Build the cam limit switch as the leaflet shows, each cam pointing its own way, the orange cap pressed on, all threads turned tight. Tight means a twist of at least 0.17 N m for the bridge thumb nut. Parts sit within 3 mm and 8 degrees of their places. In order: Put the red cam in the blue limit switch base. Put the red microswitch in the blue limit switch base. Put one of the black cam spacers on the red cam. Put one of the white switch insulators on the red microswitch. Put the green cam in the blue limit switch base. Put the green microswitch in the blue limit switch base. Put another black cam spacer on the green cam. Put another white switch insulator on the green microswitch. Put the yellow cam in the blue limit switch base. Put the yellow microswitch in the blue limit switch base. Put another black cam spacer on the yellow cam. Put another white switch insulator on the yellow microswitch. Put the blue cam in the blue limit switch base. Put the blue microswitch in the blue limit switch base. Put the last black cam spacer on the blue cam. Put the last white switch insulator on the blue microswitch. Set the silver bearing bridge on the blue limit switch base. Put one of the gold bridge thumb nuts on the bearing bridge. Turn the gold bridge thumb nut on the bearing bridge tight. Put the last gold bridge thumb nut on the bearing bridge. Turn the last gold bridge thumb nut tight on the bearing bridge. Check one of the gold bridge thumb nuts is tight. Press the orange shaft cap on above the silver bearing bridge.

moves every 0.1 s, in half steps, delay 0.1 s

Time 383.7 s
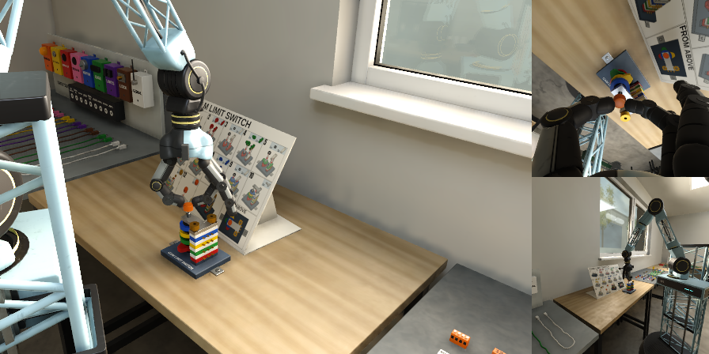C526 R462626477502599486599499512014t500479659i530597675m500517660r470597675e415462440

R500508500t500518489i500498501r500498501
R500508500i500497501m500474484r500497501
R500510500m500475485
R500510500t500519488m500473483
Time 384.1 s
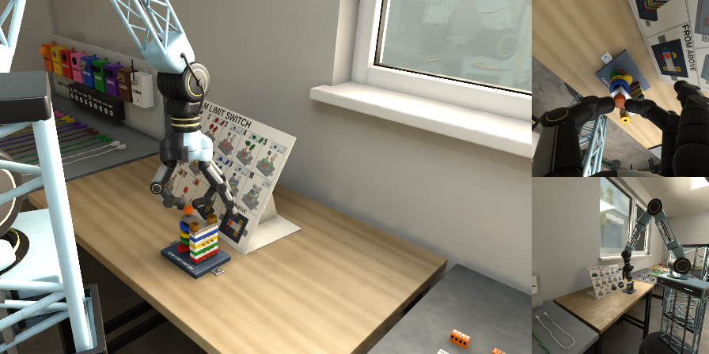C526 R462628477502599486599499512014t500480659i530596676m500516660r470595676e416463442

R500510500t500520487m500471481
R500510500t500520486i500499500m500470480
R500512500
R500516500
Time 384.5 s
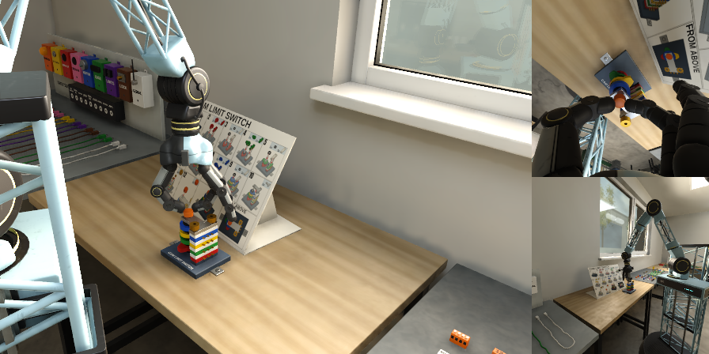C526 R462630477502599486599499512014t500480659i530594676m500517660r470595676e416464443

R500522500
R500526500
R500530502
R500532502t500520489e517516519
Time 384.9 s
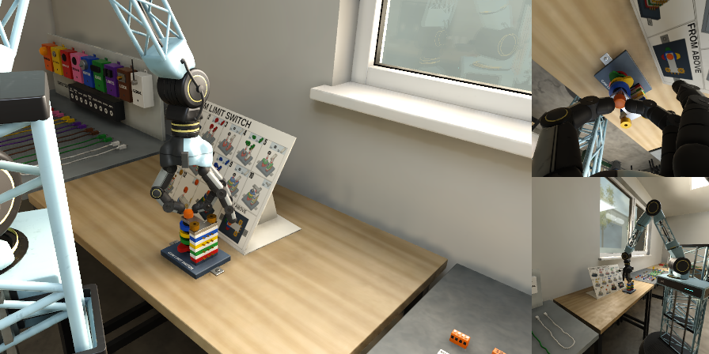C526 R462631477502599486599499512015t500479657i530594676m500517659r470595676e417464444

hold
R500530502
hold
hold
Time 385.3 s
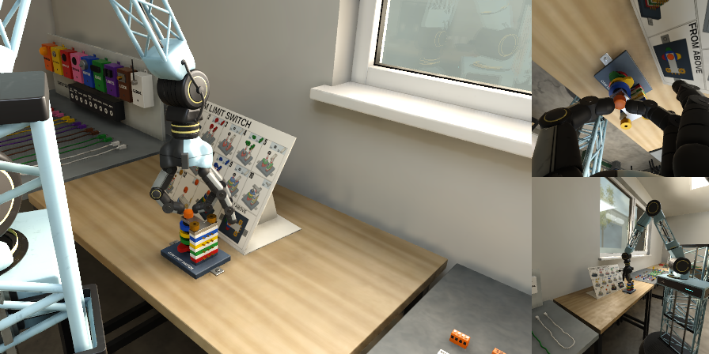C526 R462631477502599486599499512015t500479656i530594676m500518658r470595676e418464444

R500518502t500517493i500499501m500473487r500498501
R500510502t500514495i500498502m500478491r500497501
R500502502t500511497i500497502m500483494r500496502
R500496502t500508498i500498501m500487496r500499501
R500496502t500507498i500500499m500489497r500501500
